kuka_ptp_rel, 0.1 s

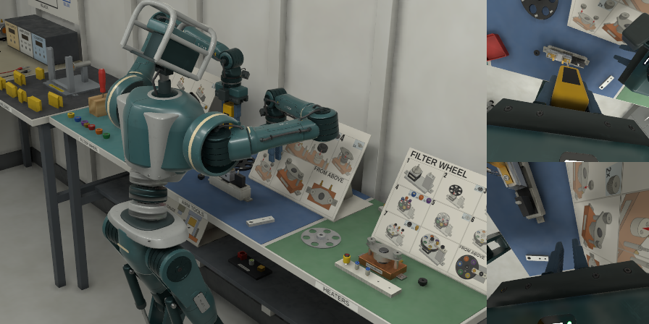R joints 98 29 -96 108 -84 86 -12, 410 -74 151, 1 0 -100, 100 0 1, 18. L joints 132 26 -107 117 -55 77 85, 329 58 265, 0 0 -100, 7 -100 0, 42. Torso joints 444. Base. Camera -1164 -1773 1193, 59 69 -42, 77 -64 1

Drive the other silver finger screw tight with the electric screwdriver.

L: PTP_REL {A1 0.59, A2 0.19, A3 0.65, A4 -0.79, A5 0.91, A6 1.18, A7 -0.52}
L: GRIP(31.9)
